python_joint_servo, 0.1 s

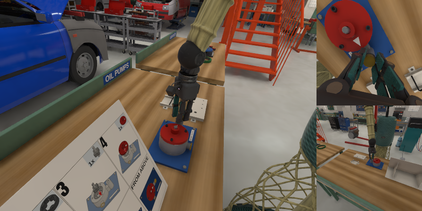R joints 142 2 14 124 -27 -22 6, 593 -115 96, 0 1 -100, 50 -87 -1, 25. Torso joints 674. Base. Camera 633 423 477, 8 -83 -55, -99 -14 8
arm.servo_j([2.482, 0.030, 0.251, 2.164, -0.470, -0.377, 0.104])
arm.gripper.move(0.025)
torso.move(0.674)
base.move(0.000, 0.000, 0.000)

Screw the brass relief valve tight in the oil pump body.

arm.servo_j([2.499, -0.045, 0.210, 2.166, -0.269, -0.345, 0.427])
arm.gripper.move(0.015)
